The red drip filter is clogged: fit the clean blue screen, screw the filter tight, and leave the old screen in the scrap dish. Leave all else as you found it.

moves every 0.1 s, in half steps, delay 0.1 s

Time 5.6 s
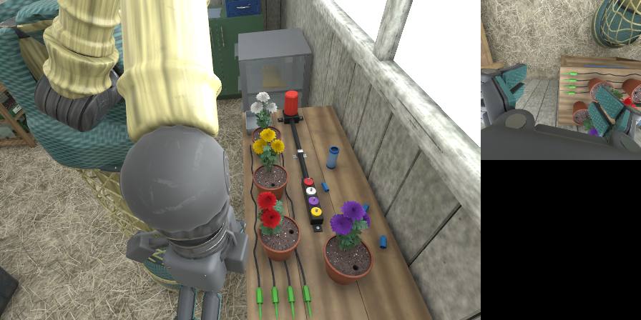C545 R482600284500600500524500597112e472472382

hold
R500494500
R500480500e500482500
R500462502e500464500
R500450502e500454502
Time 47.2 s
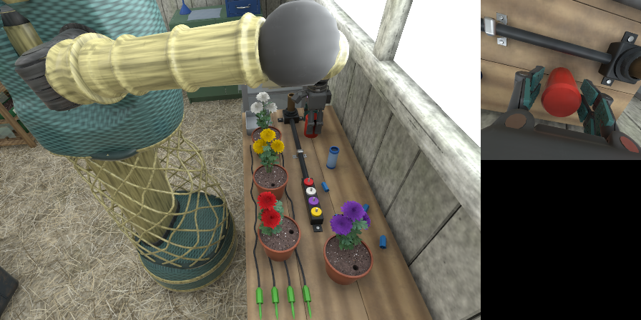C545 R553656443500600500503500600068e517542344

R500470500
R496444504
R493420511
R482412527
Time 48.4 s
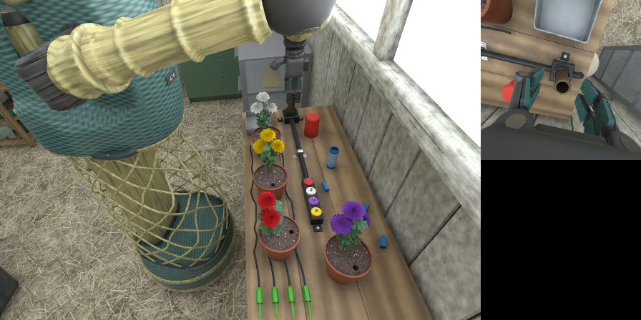C545 R537639468500600500503500600068e518530360

R500530500
R500518500
hold
hold
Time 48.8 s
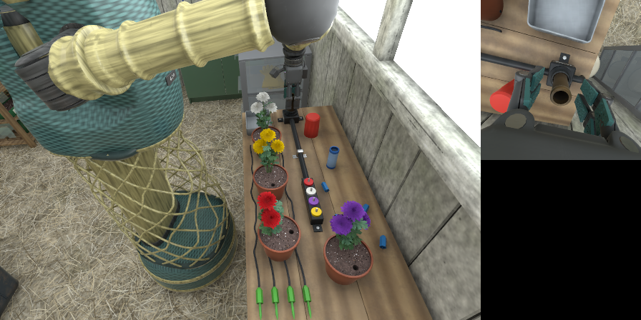C545 R537645468500600500503500600068e520534362

hold
R500500500500502500460
R500500500500502500460
R500500500500500500460
R500500500500498500469
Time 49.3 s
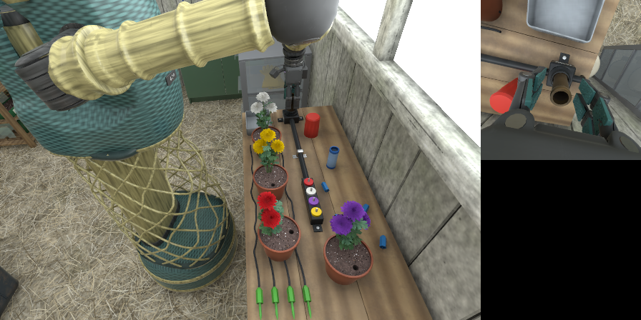C545 R537645468500600500504500600052e520534362

hold
hold
R500488500
R500470500
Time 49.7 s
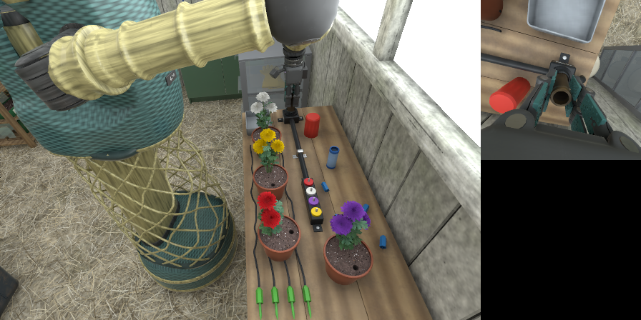C545 R537645468500600500503500600027e520534362

R494444500
R482422497500498500500
R459418493
R427436487498496500500
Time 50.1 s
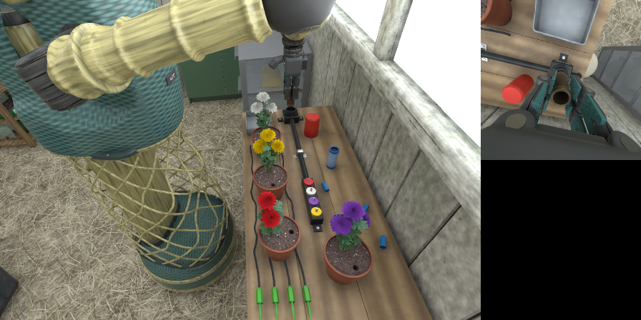C545 R534631468500600500503500600026e516524358

R403462483
R392488481500496502500
R401518483
R421546485500498502500
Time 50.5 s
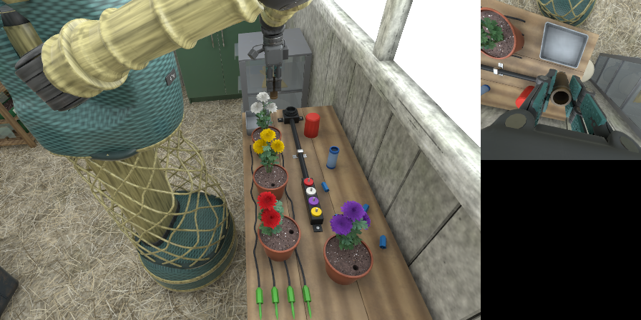C545 R514625464501600500500500600026e513517355

R447560492500498502500
R472562496
R486550499500498500500
R494536500
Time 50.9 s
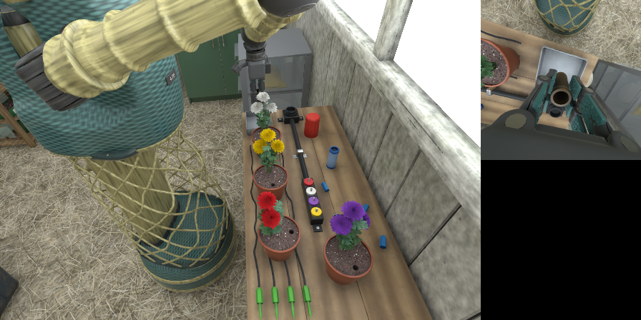C545 R504637463500600500499500600026e516523358

R500520500
hold
R500500500
hold
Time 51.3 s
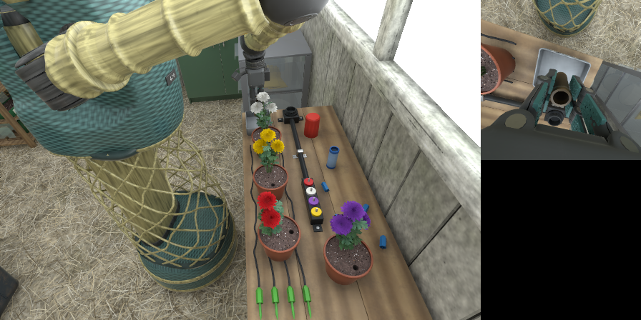C545 R504641462500600500499500600026e516524358

hold
R498522500
R498544498
R498552498
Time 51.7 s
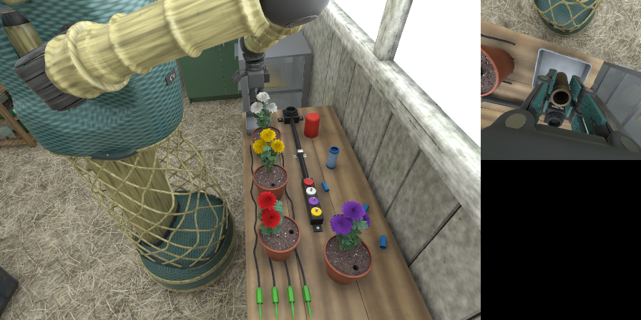C545 R503644462500600500498500600026e517525359

R498546498
R498536500
R498524500
hold
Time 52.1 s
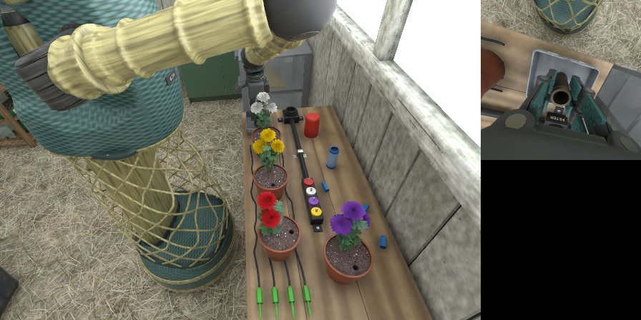C545 R503653462500600500498500600027e519532362

hold
R500500500
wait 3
R500500500500500500525
hold
hold
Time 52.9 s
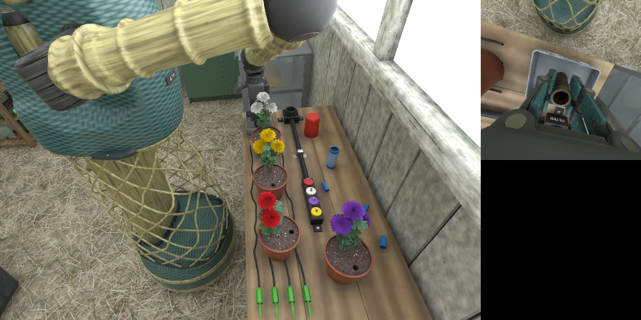C545 R503653462500600500498500600028e519532361

hold
R500498500
R500482500
R500462500
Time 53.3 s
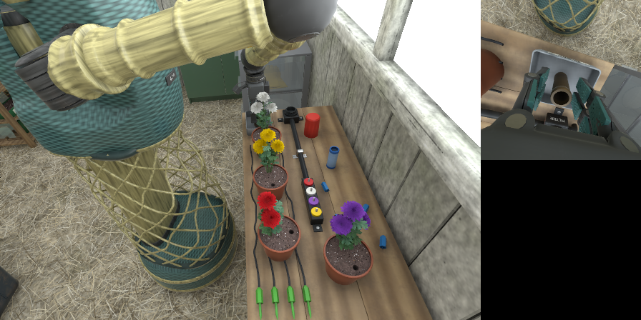C545 R503653462500600500498500600052e519531361

R524448504500500498500
R557444508500500494500
R593460514499500492500
R615484516499500490500
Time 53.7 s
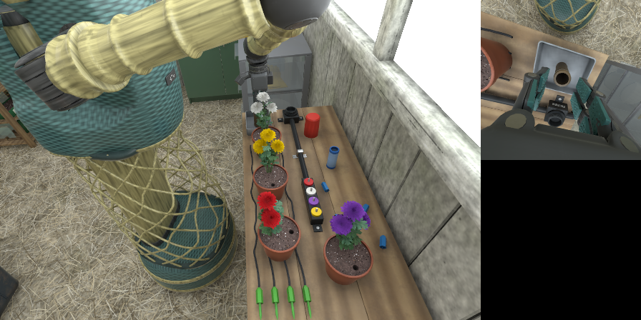C545 R509643463502600500498500600052e517525359

R623496510499500488500
R624498497501500486500
R620498474501500486500
R613498448501500486500
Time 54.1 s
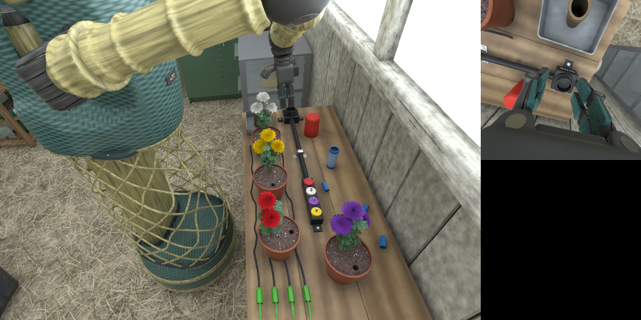C545 R534641465510600500498500600052e517525360

R599498425501500486500
R586498408501500486500
R569498395499500486500
R550496386499500486500
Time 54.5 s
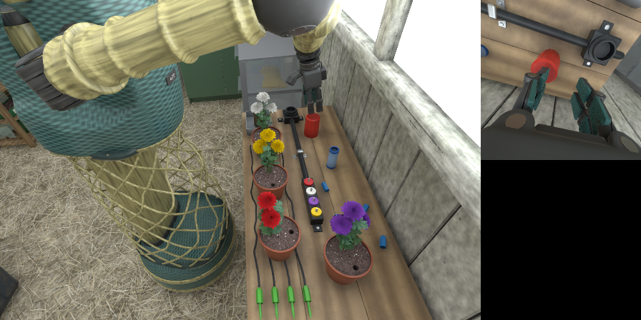C545 R558640447520598501498500600052e513525345

R524496380499500486500e457490403
R498496380501500486500
R478498383501500486500
R467496392499500488500
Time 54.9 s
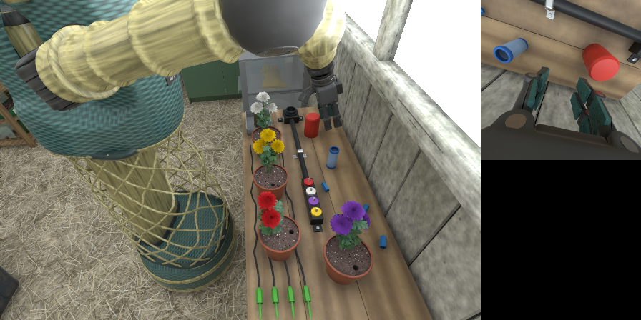C545 R562640421530595501498499600052e502522323

R468498410497500490500e446492421
R473500428500500494500
R482502447500502496500
R490502467
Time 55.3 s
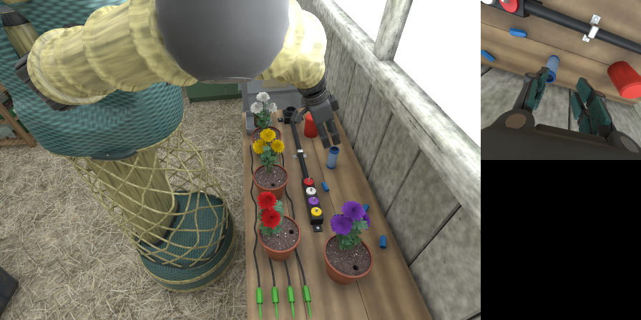C545 R555639402536593501498499600052e492521309

R495502486498500498500
hold
hold
R506516500
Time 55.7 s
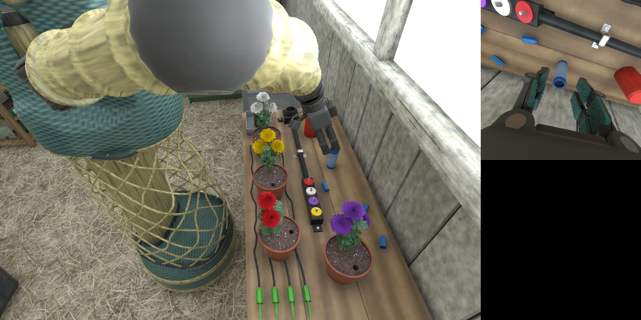C545 R554640399538593501498500600052e490521307

R512532499
R520548499
R522556496e520544505
R520552497
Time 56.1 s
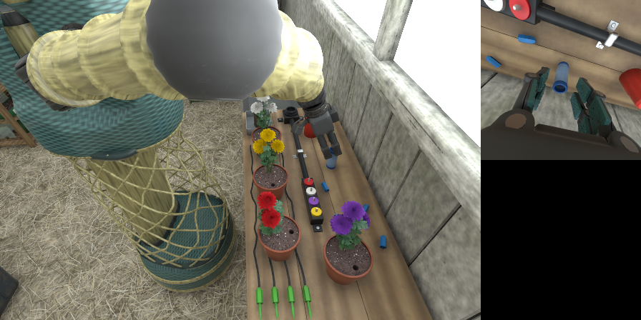C545 R557648399537593500498500600052e494528309

R514542497
R510528499
R506520502
R504510500
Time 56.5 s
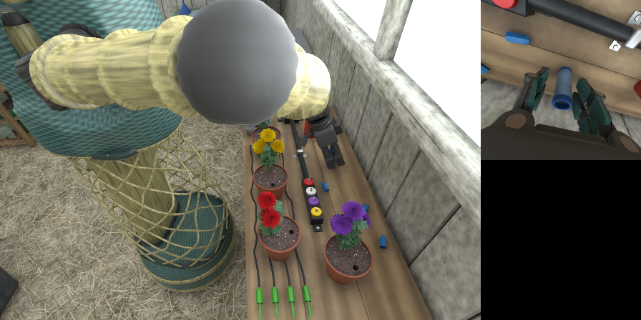C545 R560656398537593500498500600052e497533310

hold
R500498500
hold
hold
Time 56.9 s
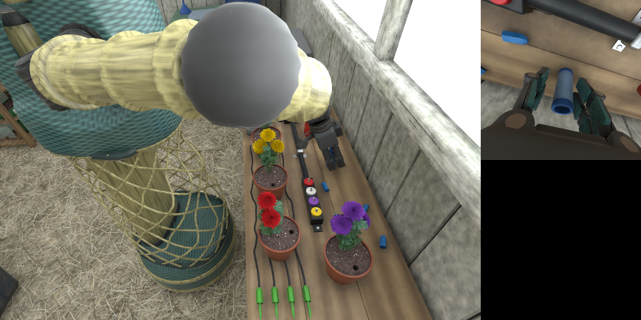C545 R560657398538593500498500600052e497533310

hold
R500498506
R501498510
hold
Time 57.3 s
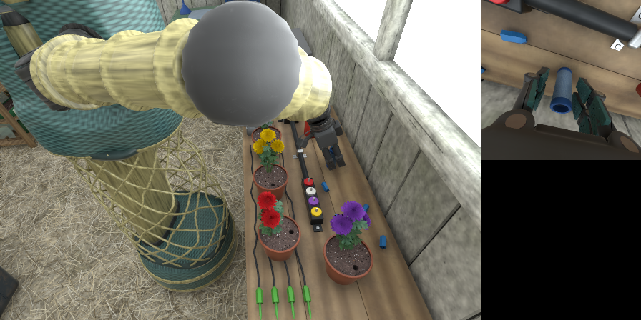C545 R561657399538593500498500600052e498533311

hold
hold
R500500500500500500471
hold
